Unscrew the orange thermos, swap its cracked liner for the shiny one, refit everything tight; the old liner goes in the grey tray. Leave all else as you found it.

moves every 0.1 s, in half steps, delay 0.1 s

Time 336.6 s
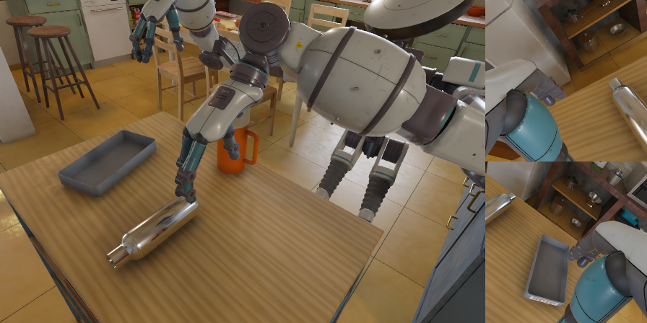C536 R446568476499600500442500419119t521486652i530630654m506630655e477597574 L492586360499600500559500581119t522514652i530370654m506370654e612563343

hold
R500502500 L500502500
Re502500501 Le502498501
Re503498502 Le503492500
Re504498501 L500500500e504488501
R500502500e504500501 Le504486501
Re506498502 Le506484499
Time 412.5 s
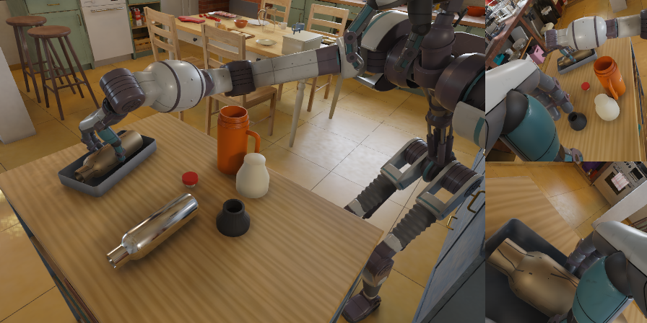C536 R408628433505599513408500539073t521510653i529603654m505604654e502595502 L569542390500600500598500482055t521480653i534404655m509404654e645528290

R514418478501502498500t500500501i501502500m500503500e490456477
R528430456505504496500t500498500i501504500m500505500e491456458
R544454431508506496500t500493500i500508500m500509500e495468436
R558476413509508494500t500491499i500509500m500509500e500480420
R564486405512510494500t500494500i500505500m500505500
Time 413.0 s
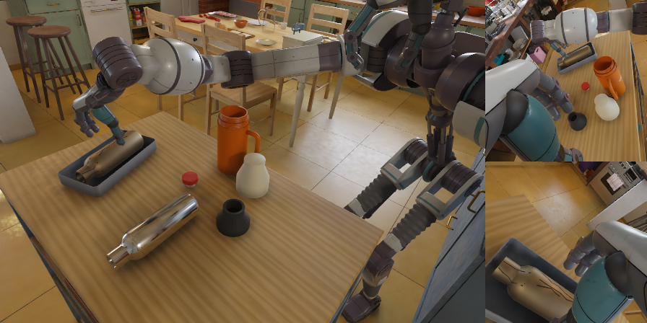C536 R415611422508598516409501542088t521504653i530613654m506613654e501587490 L569542390500600500598500482055t521480653i534404655m509404654e646527290

R564488405512510494500e504464411
R563492402510508493500e502426421
R564494405510508493500e505404424
R564500408509510494500e512410414
R562504407509510494500e523426402
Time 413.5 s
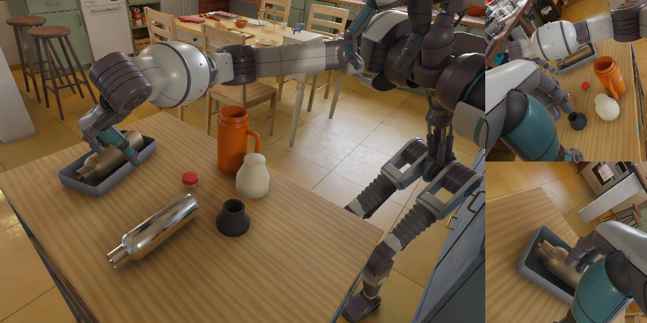C536 R431609399514596524413501549096t521500653i530616654m506616654e502574472 L569542390500600500598500482055t521480653i534404655m509404654e645527290

R562512407509510494500e534444398
R562514407509510494500e545456391
R562516407509508494500e553474382
R561518408509508494500e566488379
R550516423506506495500e564496395
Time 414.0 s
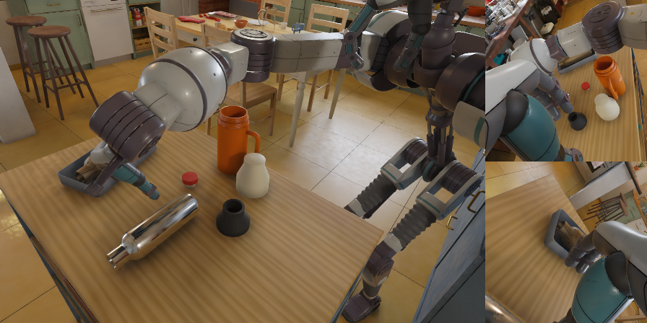C536 R450613372523592532418500558096t521500653i530616654m506616654e515560437 L569542390500600500598500482055t521480653i534404655m509404654e645528290

R538510443504504498500e551500418
R520506470503502500500e533500452
Re512500484
hold
hold
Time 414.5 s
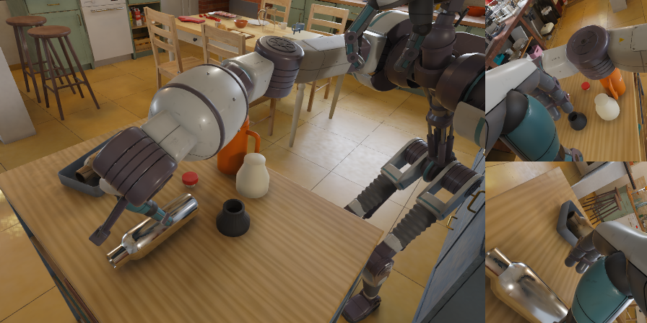C536 R457615362525591534420500560096t521500653i530616654m506616654e523560426 L569542390500600500598500482055t521480653i534404655m509404654e645528290

hold
hold
hold
R502498501
hold
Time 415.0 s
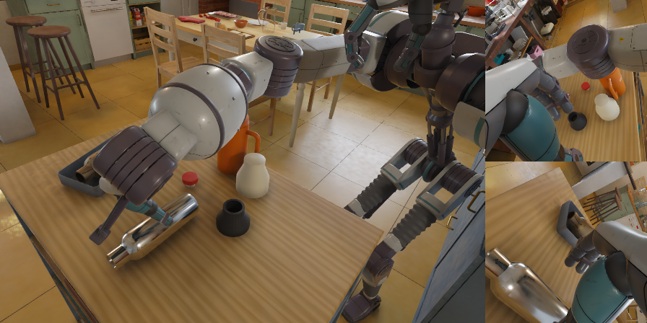C536 R456615362525591534420500560096t521500653i530616654m506616654e523559426 L569542390500600500598500482055t521480653i534404655m509404654e645528290

hold
hold
hold
R502516504500502500500i500499500
R503532510t500508501i500494501m500497501
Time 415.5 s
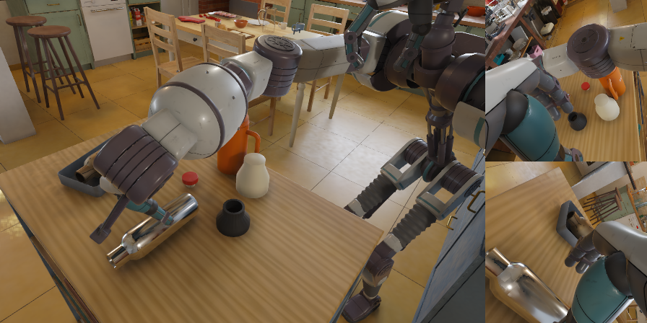C536 R457616363525591534420500560096t521500653i530616654m506616654e522560427 L569542390500600500598500482055t521480653i534404655m509404654e645528290

R502550511500502500500t500501500i500498500m500498500
R501558506t500505500i500496500m500498500
R502560501t501514500i500491500m500495499
R502556501t500501500i500499500m500498500
R502546501t500500499i500498500m500495500
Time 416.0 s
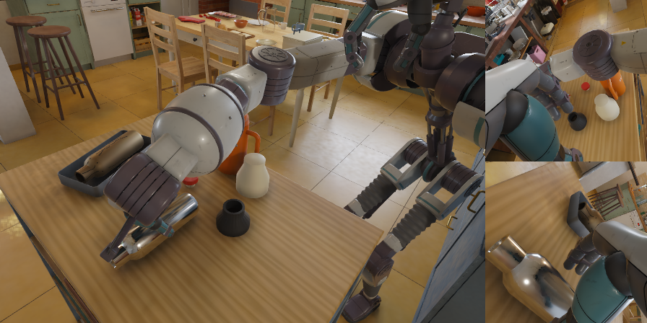C536 R457629364526591534421500561078t522511654i530607655m506612654e521566429 L569542390500600500598500482055t521480653i534404655m509404654e645528290

R500534500t500499500i500498500m500495501
R500518500t500502500
Rt500504500i500496500m500495500
Rt500503500i500496500m500495500
Rt500503500i500496500m500495500
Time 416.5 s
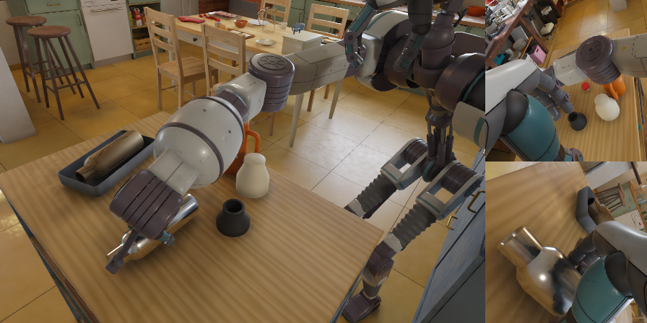C536 R457635364526591534421500561073t521511653i530604655m506605655e521571428 L569542390500600500598500482055t521480653i534404655m509404654e645528290

Rt500504500i500495500m500495500
Ri500495500m500495500
Rt500504500i500495500m500495500
Rt500501500i500499500m500499500
Rt501515499i500491499m500496499
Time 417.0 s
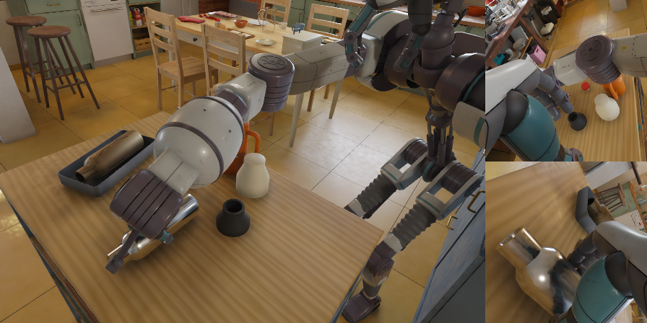C536 R457635364526591533421500561063t522515653i530598655m506599655e521571429 L569542390500600500598500482055t521480653i534404655m509404654e645528290

Rt502529495i500483497m500491497
Rt502537493i500477496m500488497
hold
Rt502537492i500475495m500485497
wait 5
R499498502
hold
hold
R500500500
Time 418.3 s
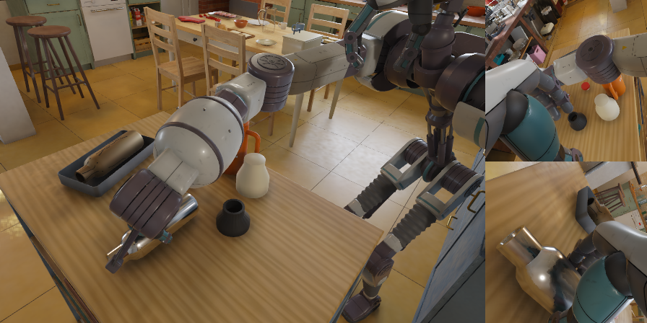C536 R457635364526591533421500561061t522517653i530597655m505598654e521571429 L569542390500600500598500482055t521480653i534404655m509404654e645528290

hold
R500490500e500488500
R500472500e498476499
R500448500
R502430501498500499500
R504416508493498500500
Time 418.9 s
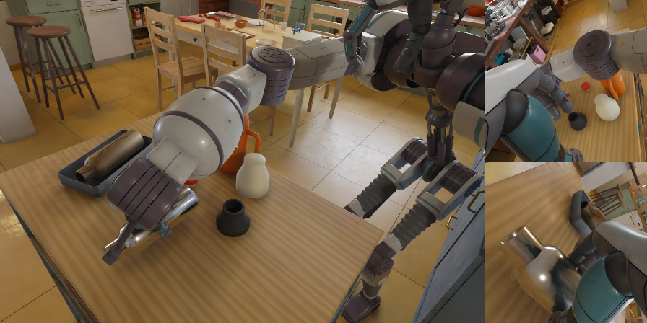C536 R457628364526591533421500561061t522517653i530597655m505598654e521567429 L569542390500600500598500482055t521480653i534404655m509404654e645528290

R508406519485494504500e453428582
R515404534476488505500e442400614
R521404546468484503500e447384640 Le500500500
R526406552462484504500e457390653
R529402554459482504500e467412663
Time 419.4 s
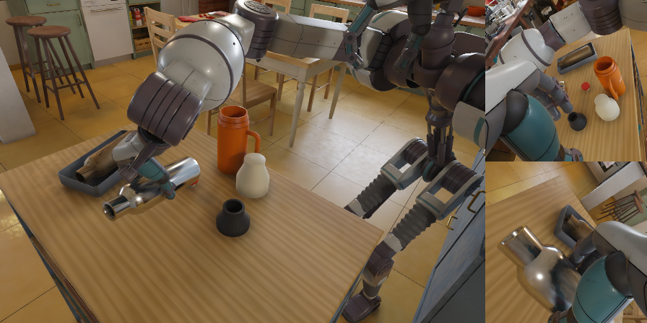C536 R461601372517597514414508550061t522517653i530597655m505598654e507540461 L569542390500600500598500482055t521480653i534404655m509404654e646528290

R531400556456480502500e474442671
R532402561453480502500e481468676
R533408570452478504500e490486683
R538414576449476504500e496516685
R540422580448476506500e505542686
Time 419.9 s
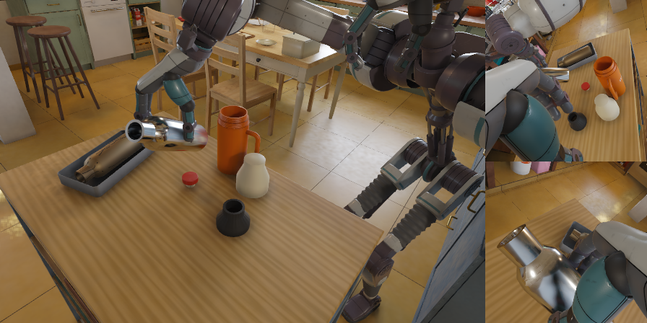C536 R469579385512597480406518529061t522517653i530597655m505598654e503531497 L569542390500600500598500482055t521480653i534404655m509404654e646528290

R542434584448476506500e519550684
R544440585448476506500e535552684
R544448588446476505500e550560680
R544458591448476506500e563568672
R546470592451476506500e576570662
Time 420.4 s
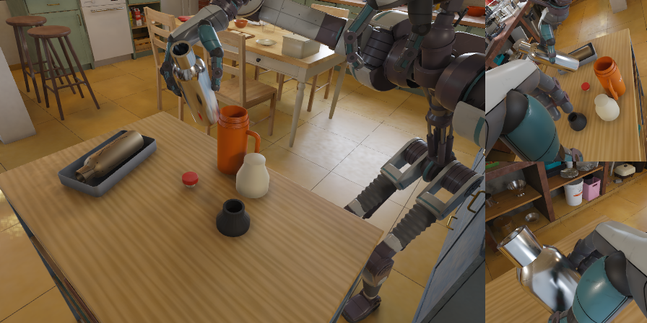C536 R482561408514577437401515496061t522516653i530597655m505598654e513546554 L569542390500600500598500482055t521480653i534404655m509404654e646528290

R546480592454478505500e589564652
R546492589459480504500
R545502586465482504500
R543510582468484503500
R538514576470486503500
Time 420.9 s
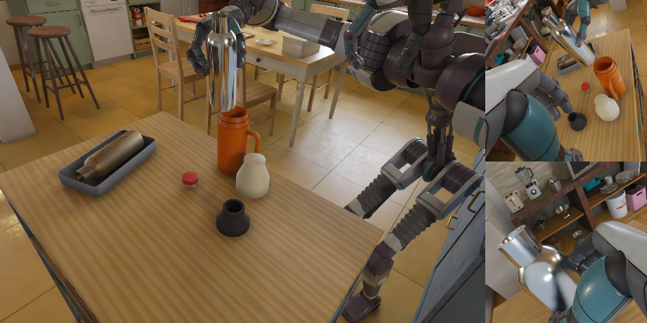C536 R495559430523553418403504476061t521516653i530597655m505598654e538560588 L569542390500600500598500482055t521480653i534404655m509404654e646528290

R530514563476490502500
R521510546483492500500
R510506520
hold
R498500499
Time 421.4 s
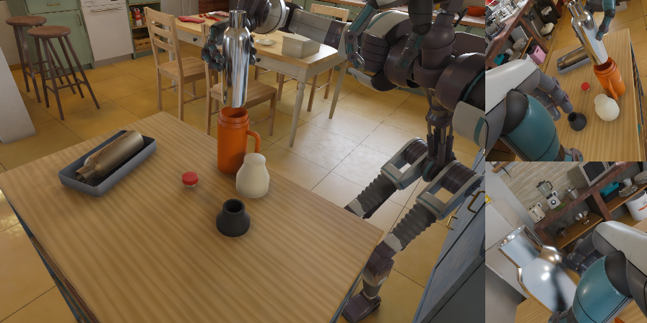C536 R500560440527542413405500470061t521516653i530597655m505598654e552563599 L569542390500600500598500482055t521480653i534404655m509404654e646528290

R499500502500500500500
R500502503 Lt500501500i500498500m500498500
R502510504 L502500501
R500520503 Lm500499500
R500526503 Lt500501500
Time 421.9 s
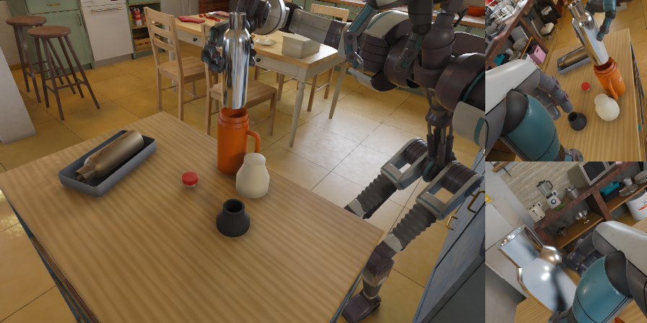C536 R500562440527542414405500470061t521516653i530597655m505598654e553564599 L569542390500600500598500482057t521480653i534403655m509403654e646528290

R500528500
R500528500
R500534500
R502542501
R502548501 L495500504500498500500
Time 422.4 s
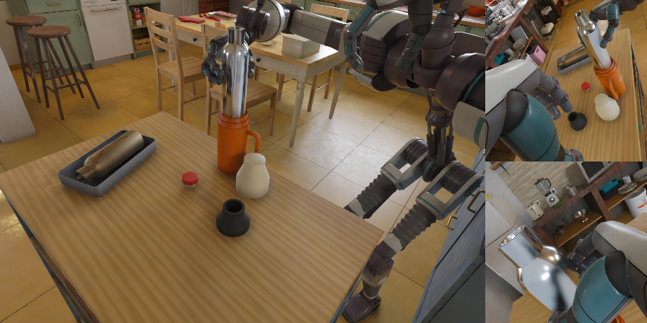C536 R500570440527542413405500470061t521516653i530597655m505598654e554565600 L569542390500600500598500482058t521481653i534403655m509403654e646528290

R500550500 L477502518500494500500
R500548500 L454502535500488500500
R499540502 L429506552500482500500
R498530503 L413506562500478500500e401448548
R499514502 L411506566500476500500e398444559
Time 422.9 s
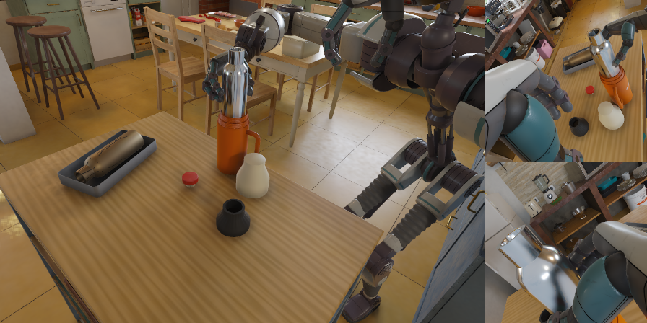C536 R500582440527542414405500470061t521516653i530597655m505598654e554566600 L558542398500600500600500492058t521481653i534403655m509403654e634523294

L414504565499476502500e401448566
L414506565498478503500e403454570
L412506564498478503500e408458573
L409504564500476503500e412462577
L411506566500476503500e417466580
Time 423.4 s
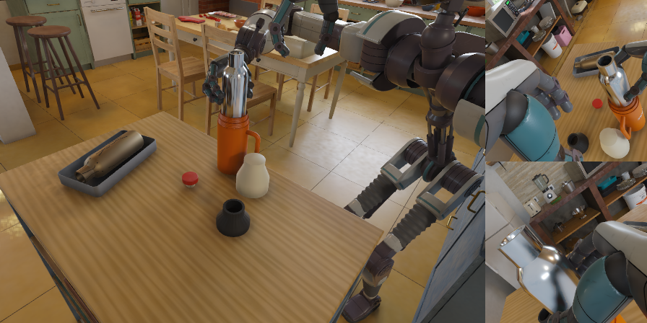C536 R500583440527542414405500470061t521516653i530597655m505598654e554566600 L534544415501600500599499513058t521481653i534403655m509403654e607509312

L411506566500476503500e421470586
L412504564499476502500e426474589
L412506564499478502500e429478592
L417506560499478504500e437482588
L432504551499482504500e452486574
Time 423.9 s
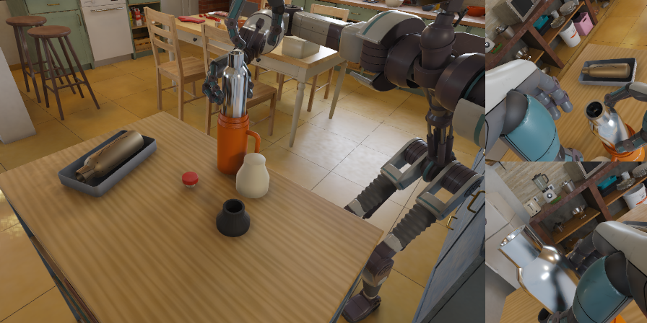C536 R500583440527542414405500470061t521516653i530597655m505598654e554567600 L510545432502600500594498534058t521481653i534403655m509403654e586502335

L452502534500488503500
L475498516500494503500
hold
hold
Ri499475495m502486497
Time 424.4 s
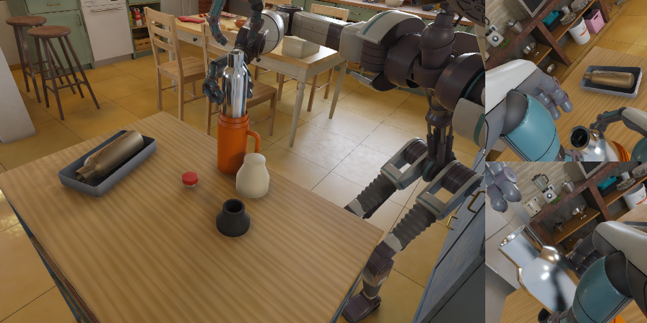C536 R500583440527542414405500470061t521516653i530597655m505598654e554566600 L502545438500600500591500542058t521481653i534403655m509403654e578500347

L502508501
L499526504
L499544504
L500550503
L500546500t500497500i500503500m500502500
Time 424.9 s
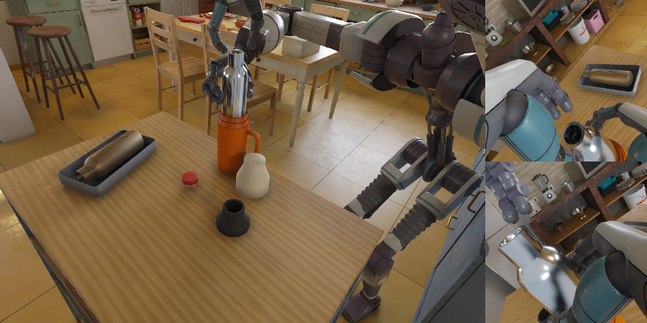C536 R500583440527542414405500470061t521516653i530597654m507598654e554566600 L502552439500600500591500541058t521481653i534403655m509403654e577502346

L500534500t500495500i500505500m500505500e495510496
L502524501t500495500i500505500
L502512501t500495500i500505500m500505500
Lt500496500i500505500m500505500
Lt500496500i500505500m500505500
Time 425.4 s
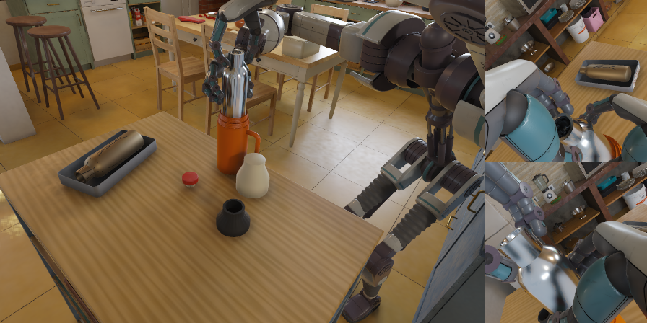C536 R500583440527542414405500470061t521516653i530597654m507598654e554566600 L502559439500600500591500541046t521475653i534409655m509409654e575505346

Lt500496500i500505500m500505500
Lt500496500i500505500m500504500
Lt500496500i500505500m500504500
Lt500496500i500505500m500504500
Lt499500500i500501500m500505500
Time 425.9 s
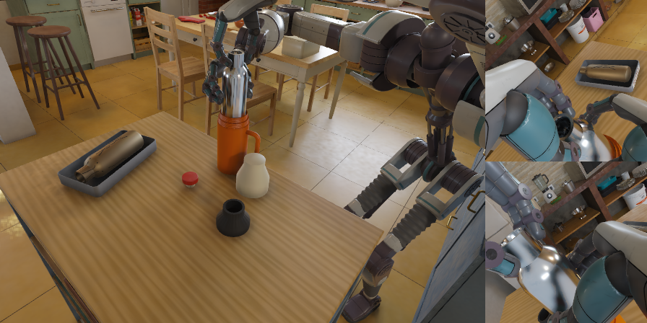C536 R500583440527542414405500470061t521516653i530597654m507598654e554566600 L502559439500600500591500541034t522470653i534416655m509415654e575506345

Lt500497499i499502499m500501499
Lt501483496i498508498m500506498
Rt504538491m500486497 Lt503472492i498513497m500510496
Lt502474493
Lt502474493i499514496m499512496
hold
Lt503471491i498516495m499514495
Lt503468489i497517495m500515494
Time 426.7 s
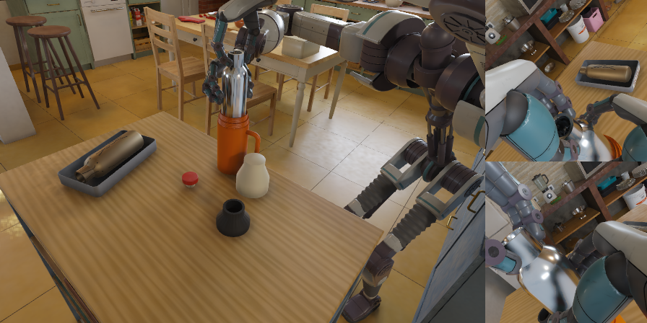C536 R500583440527542414405500470061t522516653i530597654m506598654e555566600 L502559439500600500591500542030t522468653i534418655m508418654e575506345

R500500500t502525496i499484497m500491498 Lt503465488i497519494m500516494
R500502500t500506500i500496500m500498500
Rt500499500i500501500m500501500
R500502500
Ri500501500m500501500
Rt500500499i500501500m500501500
Rt500497500i500504500m500504500
Rt500494500i500508500m500508500
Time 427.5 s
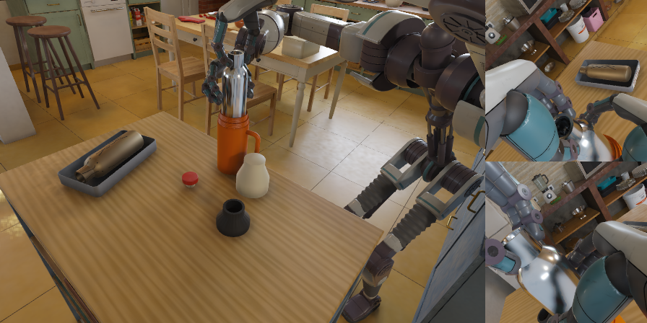C536 R500584440527542413405500470066t522513653i530599655m506600655e555566600 L502559439500600500591500542029t521467653i534418655m509418654e575506345

Rt500492500i500510500m500510500
Rt500492500i500510500m500511500
Rt500492500i500510500m500510500
Rt500491500i500510500m500510500
Rt500490500i500511500m500511500
